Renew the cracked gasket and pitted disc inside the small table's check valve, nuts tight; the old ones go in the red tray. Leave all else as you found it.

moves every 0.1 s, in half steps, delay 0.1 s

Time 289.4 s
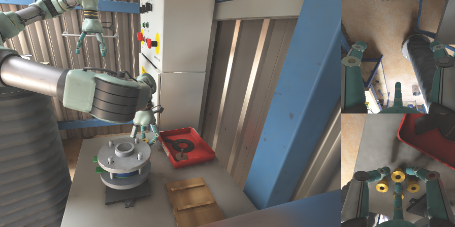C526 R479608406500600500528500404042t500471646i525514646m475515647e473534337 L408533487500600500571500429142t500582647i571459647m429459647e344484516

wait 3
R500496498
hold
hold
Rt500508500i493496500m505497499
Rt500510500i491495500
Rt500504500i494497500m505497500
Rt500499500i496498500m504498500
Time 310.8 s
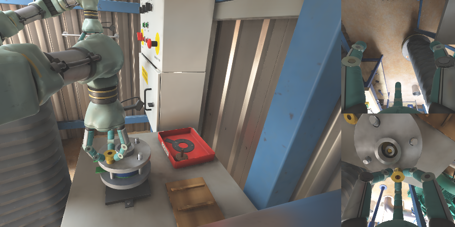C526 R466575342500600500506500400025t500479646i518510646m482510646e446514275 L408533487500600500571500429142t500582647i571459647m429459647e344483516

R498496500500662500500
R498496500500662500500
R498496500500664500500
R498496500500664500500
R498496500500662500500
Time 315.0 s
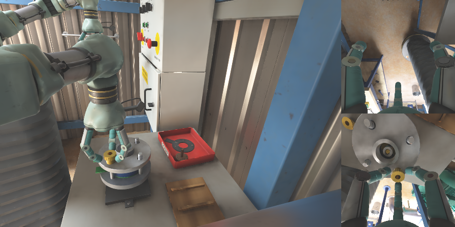C526 R466575342500600500519500402038t500473646i523513647m476514646e447514275 L408533487500600500571500429142t500582647i571459647m429459647e344483516

R498496500502338500500
R498498498500338500500
R498498500500336500500
R498496500500336500500
R498496500500346500500
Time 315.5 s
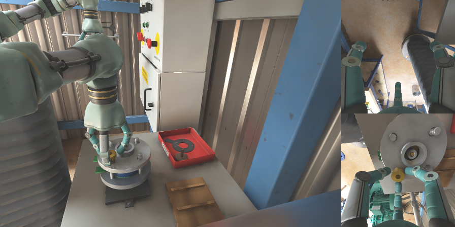C526 R466575342500600500597500475038t500473646i523513647m476514646e446513275 L408533487500600500571500429142t500582647i571459647m429459647e344483516

R496496501500388500500
R496498501500436500500
hold
R498498500
hold
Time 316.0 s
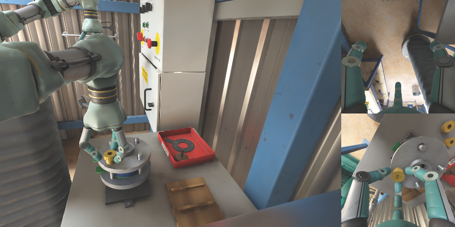C526 R466575342499600500589501545038t500473646i523513647m476514646e447513275 L408533487500600500571500429142t500582647i571459647m429459647e344483516

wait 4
R496496501
hold
hold
R496498501500502498500t500504500i495497500m504498500
R496498501500506498500
R498498500500514500500t500504500i495497500m504498500
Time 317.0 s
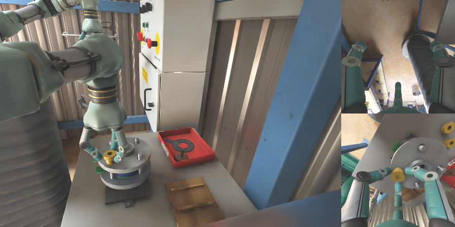C526 R466575343500600500589500545034t500475646i522512647m478513646e447513275 L408533487500600500571500429142t500582647i571459647m429459647e344483516

R498498500500532500500t500504500i496498499m504497500
R498498500500570500500t500504500i499500499m501499500
R498498498500612500500t500502499i496498498m503498499
R498498498500640500500t500507497i489494495m510494495
R498498498500656500500t500512494i482490491m517490491
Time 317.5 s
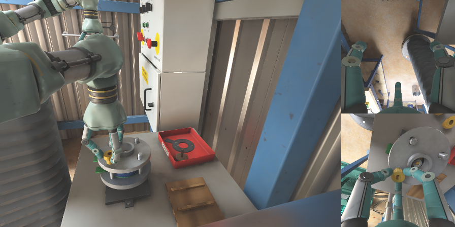C526 R466575343500600500600500504028t500478646i519510646m481512647e447513275 L408533487500600500571500429142t500582647i571459647m429459647e344483516

R498496500500660498500t500514493i479489489m518488490e502498502
R496496501500662498500i480490490m517489491 Le504506501
R496496501500662498500e505498503
R496496501500662500500
R496496501500662500500t500513494
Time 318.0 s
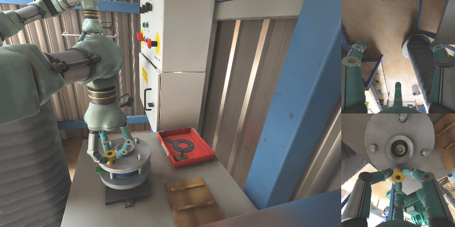C526 R466575343500600500549500413025t500479646i518509646m482511646e447514275 L408533487500600500571500430142t500582647i571459647m429459647e344483516

R496496501500662500500
R496496501500662500500
R496496501500664500500
R496496501500664500500
R496496501500662500500
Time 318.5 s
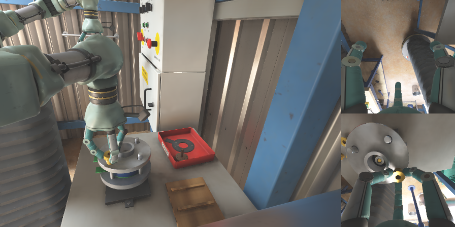C526 R466575343500600500442500418025t500479646i518509646m482511646e447514275 L408533487500600500571500429142t500582647i571459647m429459647e344483517

R496496501500662500500e503496503 Le503500497
R496496501500662500500
R496496501500662500500
R496496501500662500500
R498496500500662500500
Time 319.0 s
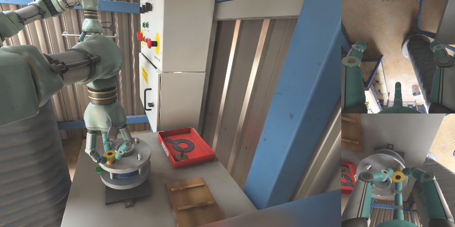C526 R466575342500600500401500516025t500479646i518509646m482511646e446514275 L408533487500600500571500429142t500582647i571459647m429459647e344483516

R498496500500664500500
R498496500500664500500
R498496500500664500500i480491490m516488491
R498496500500662500500
R498496500500654500500
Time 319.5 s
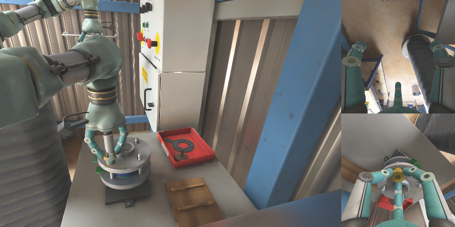C526 R466576343500600500473500596025t500479646i518509646m482511646e446515275 L408533487500600500571500429142t500582647i571459647m429459647e344483516

R498496500500612500500
R498496500500564500500
hold
hold
hold
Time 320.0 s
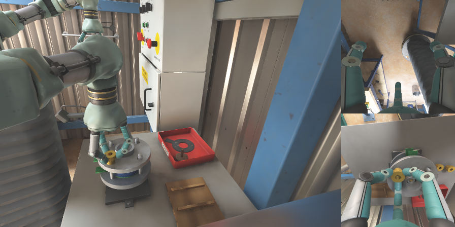C526 R466576343500600500532500595025t500479646i518510646m482510646e446515275 L408533487500600500571500429142t500582647i571459647m429459647e344483516

hold
Rt500507498i490495496m509494496
R498496500500498500500t500501500i499500500m501500500
R498496500500486500500t500499500i501501500m499501500
R498496500500468500500t500498500i502501500m498501500
R498496500500430500500t500496499i503502499m497502499
R498498500500394498500
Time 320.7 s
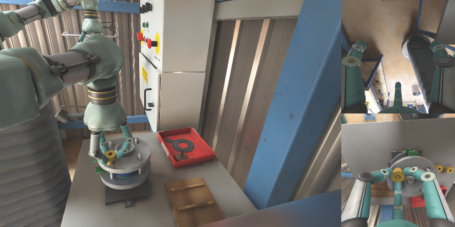C526 R466575343500600500526500597029t500477646i519511647m480512647e446515275 L408533487500600500571500429142t500582647i571459647m429459647e344483516

R496498501500366498500m498501500e505492505 Le504500499
R496498499500354498500i503502500m498501500
R496496499500348500500t500499501
R496498499500348500500m499501501
R498498500500346500500
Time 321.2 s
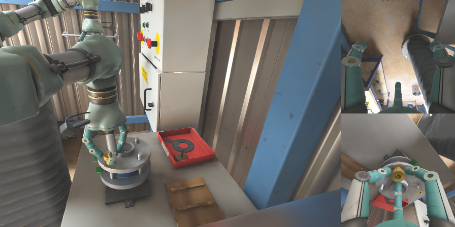C526 R466575343500600500444500583037t500474646i523513646m477513646e446514275 L408533487500600500571500429142t500582647i571459647m429459647e344483516

R498498500500346500500
R498498500500346500500
R498498500500348498500
R496496501500348498500
R496496501500348498500
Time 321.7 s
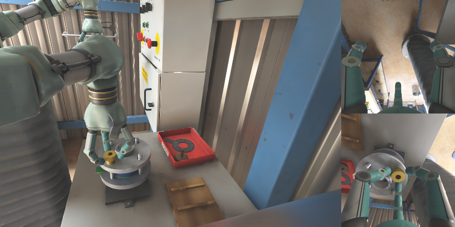C526 R466576343500600500400500491039t500473647i524514646m477514647e446514275 L408533487500600500571500429142t500582647i571459647m429459647e344483516

R496496499500346500500
R498498498500346500500
R498498500500346500500t500499500
R498498500500348500500
R498498500500348500500e505492503 Le502500500
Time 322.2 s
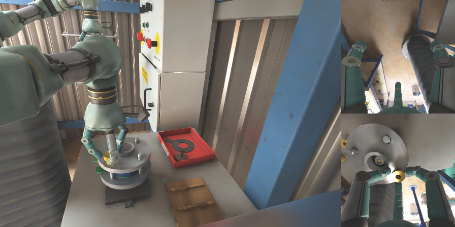C526 R466575343500600500459500409038t500473646i524514646m477514647e446514275 L408533487500600500571500429142t500582647i571459647m429459647e344483516

R498498500500346500500
R498498500500346500500
R498498500500346500500
R498498498500348500500
R498496498500348500500
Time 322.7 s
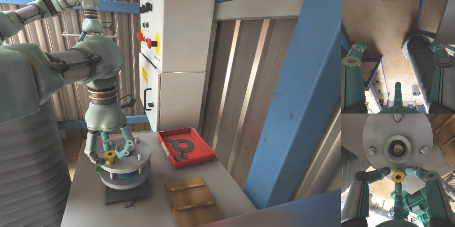C526 R466576343500600500560500420039t500472646i524514646m477514647e447513275 L408533487500600500571500429142t500582647i571459647m429459647e344483516

R498496500500348500500
R496496501500346500500
R496498501500346500500
R498498500500354500500
R498498500500394500500
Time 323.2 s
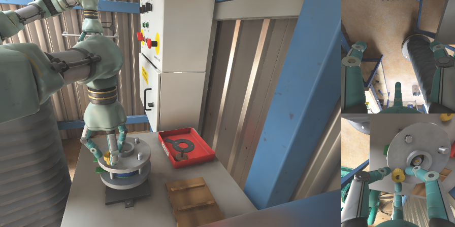C526 R466576343500600500599500513039t500472646i524514646m477514647e447513275 L408533487500600500571500429142t500582647i571459647m429459647e344483516

R498498500500440500500
hold
hold
hold
hold
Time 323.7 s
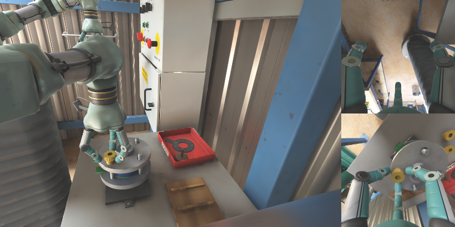C526 R466576343500600500583500556039t500472646i524514646m477514647e447513275 L408533487500600500571500429142t500582647i571459647m429459647e344483516

R498496498500502500500t500504500i496498500m505497499
R498496498500506500500
R498496500500514500500t500504500m505497500
R498498500500530500500t500504500i496498500m504497500
R496498501500570500500t500504500i496498500m499500500
R496498501500610500500t500499500i496498500
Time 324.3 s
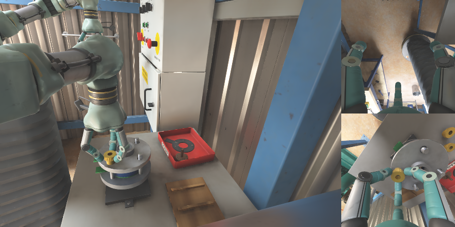C526 R466576343500600500586500550030t500477647i520512646m481512647e447513275 L408533487500600500571500429142t500582647i571459647m429459647e344483516

R496498501500638500500t500505498i494497497m508495496e503496503 Le504500499
R498496500500650498500t500509496i488494494m516491493
R498496498500656500500t500515493i482490489m520487489
R498496498500658500500t500512494i484492491m518489491
R496496501500660500500t500510496i486494493m515490493
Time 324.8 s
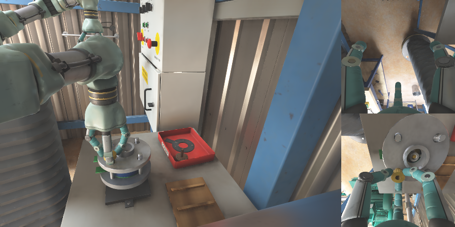C526 R466576343500600500594500465026t500479646i518509646m482511646e447513275 L408533487500600500571500429142t500582647i571459647m429459647e344483516

R496496501500660500500m513491493
R496496501500658498500t500511495i484494492m515489492
R496496501500658500500t500513494i482493491m517488490
R496494501500658500500m518488490
R496494501500658500500
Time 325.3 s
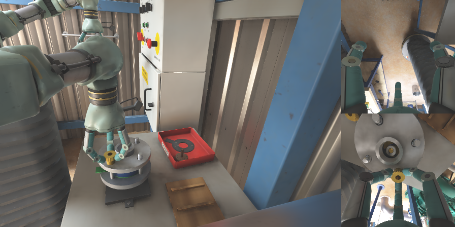C526 R466576343500600500512500401025t500479646i518509646m482511646e446514275 L408533487500600500571500429142t500582647i571459647m429459647e344483516

R496494501500658500500t500509496i487495494m513491493
R496494501500660500500e505498503
R496494501500660500500 Le506508501
R496494501498660500500t500511496i485495493m514490492
R496496501498658500500t500509496i487496494m513491493e507500505
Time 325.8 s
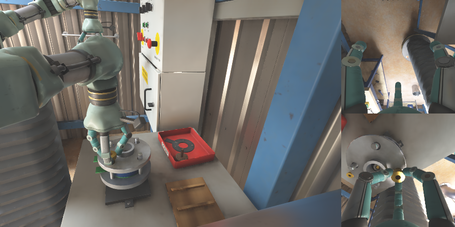C526 R466576342500600500417500444026t500479646i519509646m482511646e446514275 L408533487500600500571500429142t500582647i571459647m429459647e344483516

R496494501498658500500t500511495i485495493m514490492
R496494501500658500500t500509496i487496494m513491493
R496494501500658500500
R498494500500658500500
R498494500500660500500
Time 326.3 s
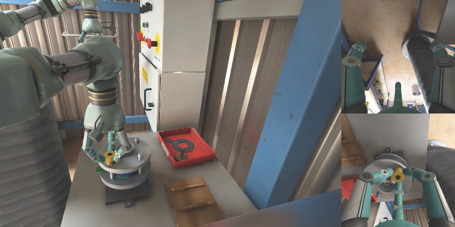C526 R466576342500600500412500548026t500479646i519509646m482511646e446515275 L408533487500600500571500429142t500582647i571459647m429459647e344483517

R498494500498660500500
R496494501498660500500
R496494501500658500500
R496494501500650498500
R496494501500610500500t500510496i485497494m513488493
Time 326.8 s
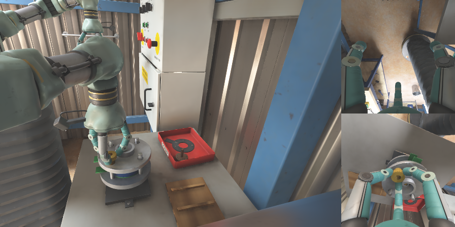C526 R466576343500600500503500600026t500479646i519508646m483512646e446515275 L408533487500600500571500429142t500582647i571459647m429459647e344483517

R498494500500564500500t500511495i482498492m513485491
R498494500t501513495i480499492m514481490
Rt501513494i479500491m515480489
Rt501513494i478500491
Rt501513494i478501491m514479489
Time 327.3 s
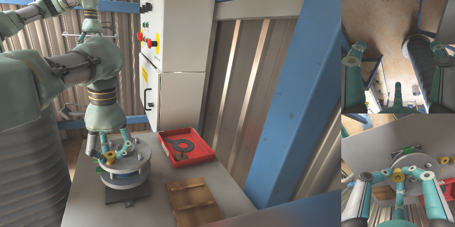C526 R465576343500600500549500587026t500479646i520506646m484515646e446516275 L408533487500600500571500429142t500582647i571459647m429459647e344483517

Rt500507497i490498496m509491495
Rt500500501i500499500m501500500
Rt500498500i501501500m499501500
Rt500497500i502503500m497501500
Rt500497499i502503499m496501499
Rt500495500i504505500m493501500
Ri503506500m494499500
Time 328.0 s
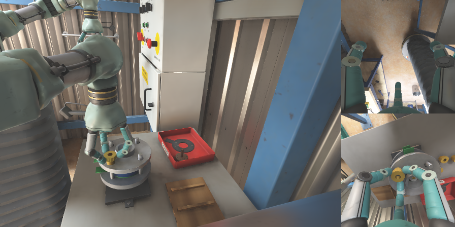C526 R466576343500600500549500587032t500476646i523507646m482517646e446516275 L408533487500600500571500429142t500582647i571459647m429459647e344483517

Ri502505501m495498501
Ri500504500
Rt500499500m498499500
Ri500502500
hold
R498492500
R498486500
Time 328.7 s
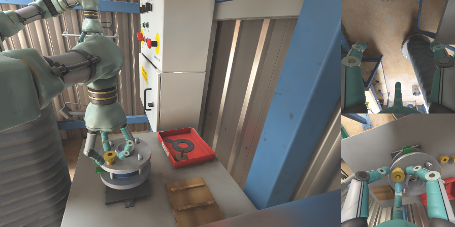C526 R466576343500600500550500587041t500471646i525514646m475515646e446516275 L408533487500600500571500429142t500582647i571459647m429459647e344483517

R498476500
R496466501
R496454501
R496442499
R498442509500486500500
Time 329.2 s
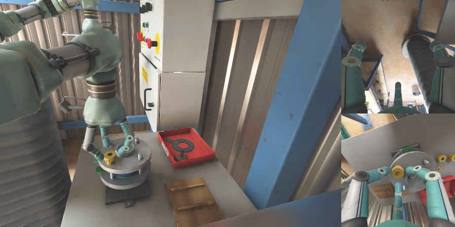C526 R466571343500600500550500587042t500471646i525515646m475515646e446515275 L408533487500600500571500429142t500582647i571459647m429459647e344483517

R498454527500462500500
R497476552500428500500
R496500577500396500500
R497518591500374500500
R497528599500364498500e567508592 Le502500500
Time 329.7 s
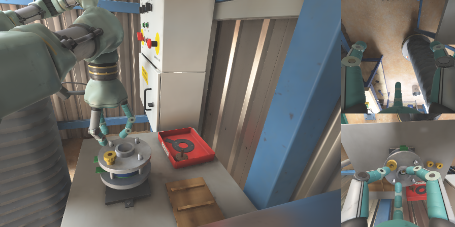C526 R466564349500600500520500598042t500471646i525515646m475515646e452514281 L408533487500600500571500429142t500582647i571459647m429459647e344483517

R495532601500358498500
R495532601500358498500
R495532601500356500500
R495532601500356500500
R496536597502356500500
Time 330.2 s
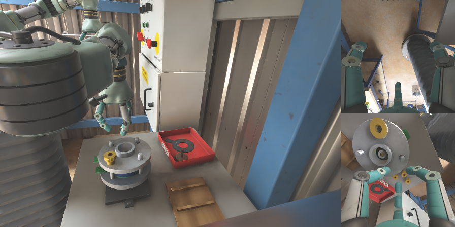C526 R466570369500600500430500572042t500471646i525515646m475515646e465516299 L408533487500600500571500429142t500582647i571459647m429459647e344483517

R496544593502356500500
R496554587502358500500
R495564581500358500500
R496570575500356500500
R497574570502356500500e515510587
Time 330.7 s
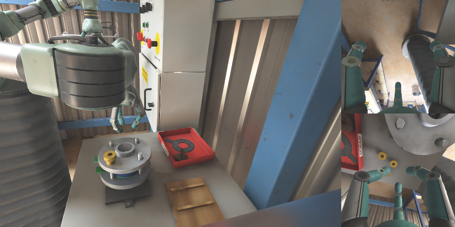C526 R465580388500600500402500480042t500471646i525515646m475515646e472518318 L408533487500600500571500429142t500582647i571459647m429459647e344483517

R497576570502358500500
R496574568502360500500
R497568562502374500500
R498554549502396500500
R499538533502426500500
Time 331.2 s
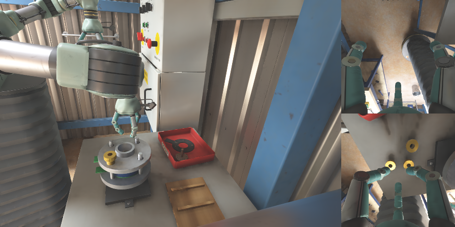C526 R465596403500600500462499408042t500471646i525515646m475515646e475520335 L408533487500600500571500429142t500582647i571459647m429459647e344483517

R498520517
hold
R498500500
R498498500500498500500
hold
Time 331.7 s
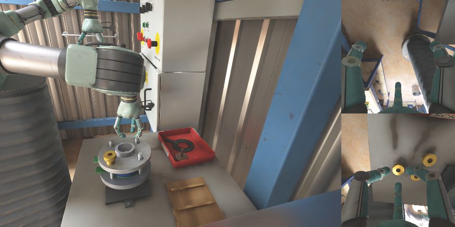C526 R465601407500600500493500400042t500471646i525515646m475515646e475521340 L408533487500600500571500429142t500582647i571459647m429459647e344483517

hold
R500512498
R500526498
R500538498
R500538498
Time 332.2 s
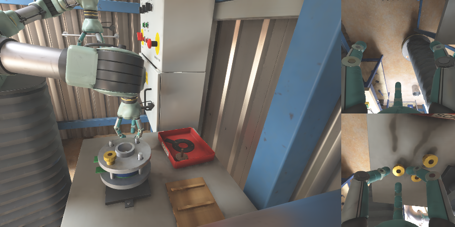C526 R465603407500600500494500400042t500471646i525515646m475515646e475522341 L408533487500600500571500429142t500582647i571459647m429459647e344483517

R500526498
R500514498
hold
hold
hold
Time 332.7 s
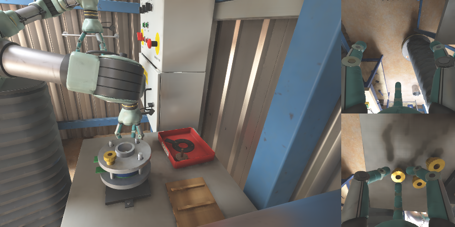C526 R465608407499600500493500400042t500471646i525515646m475515646e474526341 L408533487500600500571500429142t500582647i571459647m429459647e344483517

hold
hold
R500496498
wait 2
R500498498t500507500i494496500m507496500
Rt500501500i499499500m502499500
Rt500506498i492495497m508495497
Rt500504500i496498500m504497500
Rt500503501i498499501m503498501
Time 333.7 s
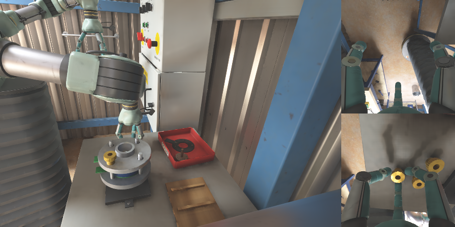C526 R466608407500600500493500400033t500475646i522512646m479513646e474526341 L408533487500600500571500429142t500582647i571459647m429459647e344483517

Rt500498501i501501501m499500501
Rt500504498i493496497m507496496
Rt500510495i486492493m514492492
Rt500513494i484491491m517490491
Rm515491492
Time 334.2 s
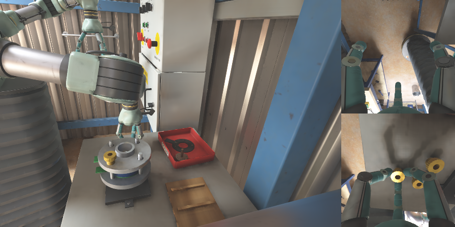C526 R466608407499600500493500400027t500478646i518510645m482510645e474526341 L408533487500600500571500429142t500582647i571459647m429459647e344483517

R498492498m515492492
R498488498i486492493
R498480498
R498474498t500509496i489493494m512494494
R498476498t500507497i492495496m509495496
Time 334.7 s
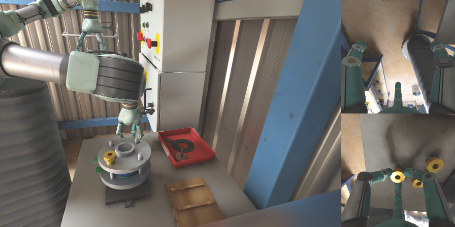C526 R466607407500600500493500400025t500478645i518510645m482510645e474525341 L408533487500600500571500429142t500582647i571459647m429459647e344483517

R498482498
Rt500509497i489494495m511494495
Rt500510496i487493494m513493494
Rt500512495i485492492m515492492
hold
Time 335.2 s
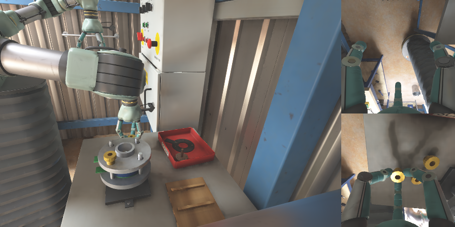C526 R466604407500600500493500400026t500478645i518510645m482510645e475523340 L408533487500600500571500429142t500582647i571459647m429459647e344483517

hold
R500490498
R500482498
R499468496500494500500
R502456489500484500500
R508440470500450500500
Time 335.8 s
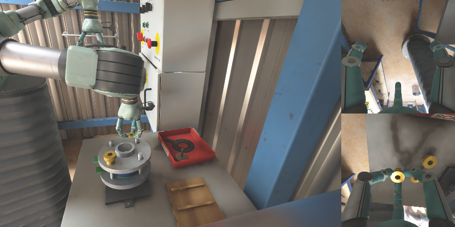C526 R466601407500600500495500400025t500478645i518510645m482510645e475522340 L408533487500600500571500429142t500582647i571459647m429459647e344483517

R515426448500414500500
R522414430500382500500
R524406421500366500500
R523404419500358500500
R523406419500358500500
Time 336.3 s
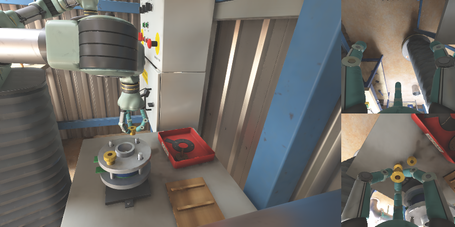C526 R470586396500600500558500418025t500478645i518510645m482510645e474509330 L408533487500600500571500429142t500582647i571459647m429459647e344483517

R525412417500360500500
R527418414500362500500
R528432410500364500500i487491493
R529450406500366500500
R526470413498382500500
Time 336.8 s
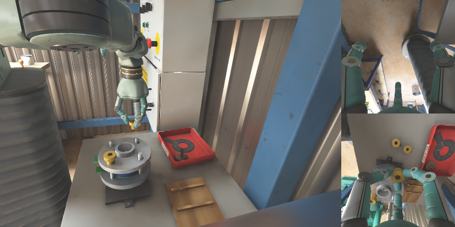C526 R475570378500600501600500500025t500478645i518510645m482510645e468496312 L408533487500600500571500429142t500582647i571459647m429459647e344483517

R521486428498406500500
R514494452498438500500
R507498474500466500500
hold
hold
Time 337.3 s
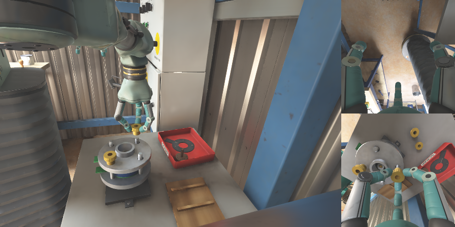C526 R479568367500600500586500550025t500478645i518510645m483510645e463494300 L408533487500600500571500429142t500582647i571459647m429459647e344483517

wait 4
R496496501
hold
hold
hold
R496504501
R498512500
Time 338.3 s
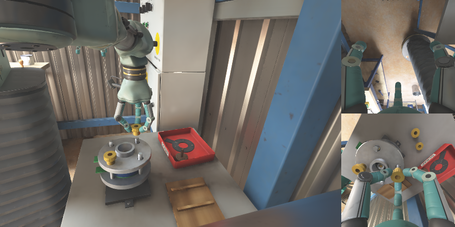C526 R479568367500600500586500551025t500478645i518510645m483510645e463495299 L408533487500600500571500429142t500582647i571459647m429459647e344483517

R498520500i486493493
R498524500
R498526500
R498524500
hold
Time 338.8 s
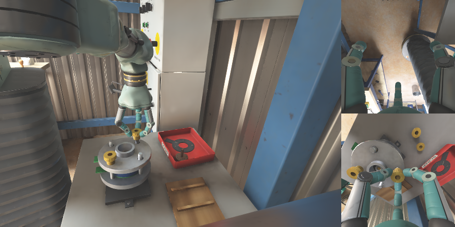C526 R479573367500600500586500551025t500478645i518510645m482510645e463496300 L408533487500600500571500429142t500582647i571459647m429459647e344483517

hold
R496500501
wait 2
R496498501500546500500
R496498501500594500500e503504505
R496498501500632500500
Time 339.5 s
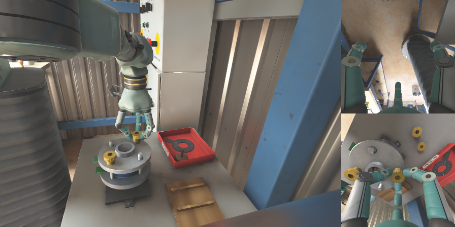C526 R479575367500600500588500548025t500478645i518510645m482510645e464497300 L408533487500600500571500429142t500582647i571459647m429459647e344483517

R496498501500646500500
R496498501500652500500
R496498501500654500500
R496498501500654500500
R497498503500654500500
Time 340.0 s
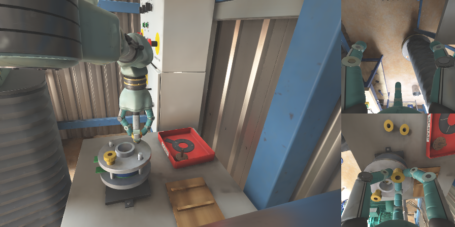C526 R479575367500600500589500455025t500479645i518511645m482511645e464500299 L408533487500600500571500429142t500582647i571459647m429459647e344483517

R497498503500656500500e503512503
R497498503500656500500
R498498502500656500500i486490493
R498498500500654500500
R498498500500654500500
